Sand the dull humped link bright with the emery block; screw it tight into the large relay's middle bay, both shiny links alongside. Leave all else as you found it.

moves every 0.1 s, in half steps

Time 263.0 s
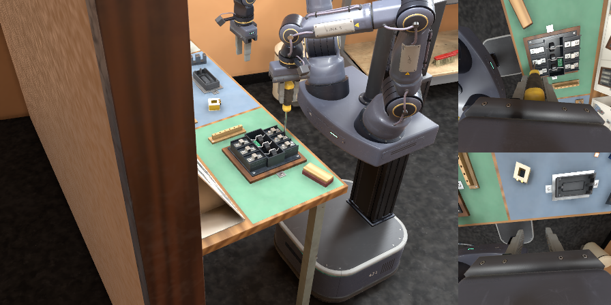C539 R510719656500600500451500587045e569633699 L542711575500600500401501486029e615631558

L504504499500606500500
L504504499500604500500
L504504499500604500500
L504504499500608500500
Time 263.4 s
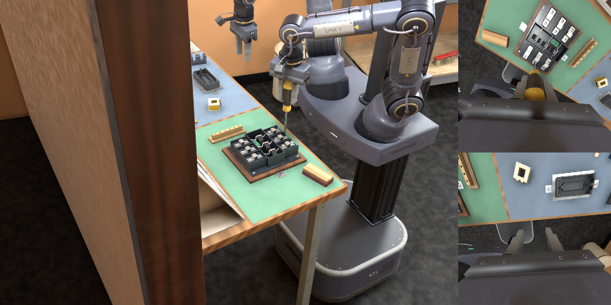C539 R510719656500600500451500587045e569633699 L542711575501600500421500561029e615632555

L504504499500606500500
L503504497500604500500
L503504497501606502500
L501504497501608502500
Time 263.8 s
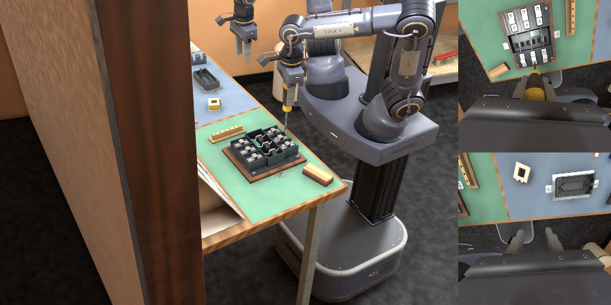C539 R510719656500600500451500587045e569633699 L543711574501600500488500599029e615633552

L502504499498608501500
L500504500498608501500e494508479
L500504500501606502500
L500504500501610502500
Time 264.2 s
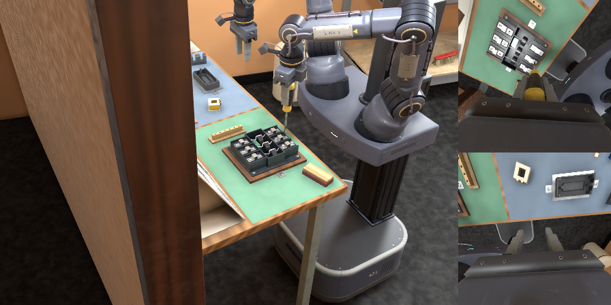C539 R510719655500600500451500587045e569632699 L542711574501600500562500578029e614635548

L500504500501608502500
L501504502501606502500
L501504502501580502500
L501504502500556500500
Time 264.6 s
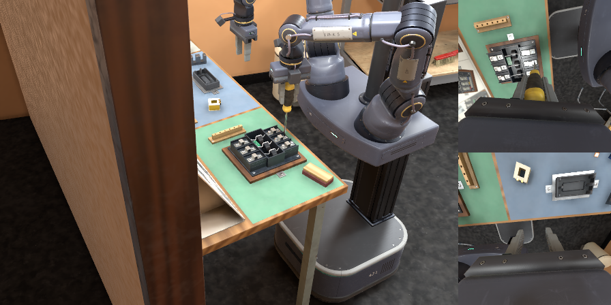C539 R510719655500600500451500587045e569632699 L542711574500600500598500521029e613636546

L501504502500544500500
L501504502501542502500
L503498501500488500500
hold
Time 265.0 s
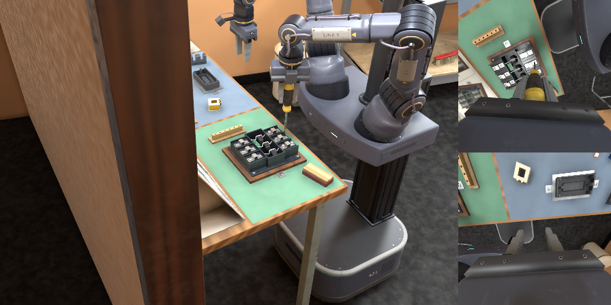C539 R510719655500600500451500587045e569632699 L542711574500600500600500508029e613637545

hold
hold
hold
L502490499
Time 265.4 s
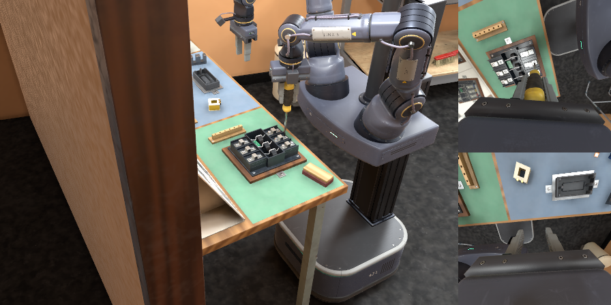C539 R510719655500600500451500587045e569632699 L542711574500600499599500512029e613637546

L502482499500494500500
L503484501500468500500
L503494501500442500500
L503496501500432500500
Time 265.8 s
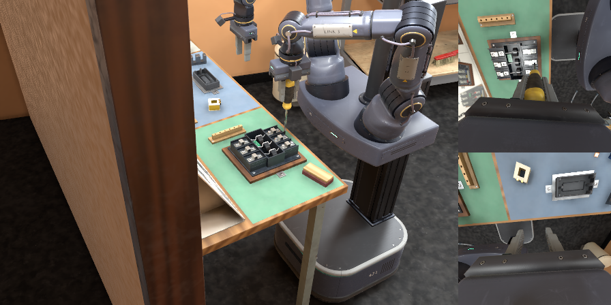C539 R510719655500600500451500587045e569632699 L542709574501600500591500541029e614636547

L502496499500428500500
L502496499500428500500
L503494501500432500500
L502492499500454500500
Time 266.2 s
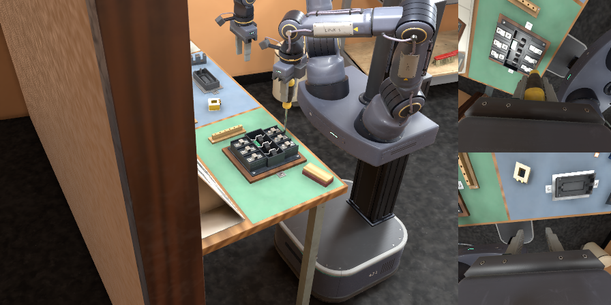C539 R510719655500600500451500587045e569632699 L542708574501600500559500581029e614634549

L504490499500478500500
L509492490500484500500
L513494484499476503500
L514496481499470503500
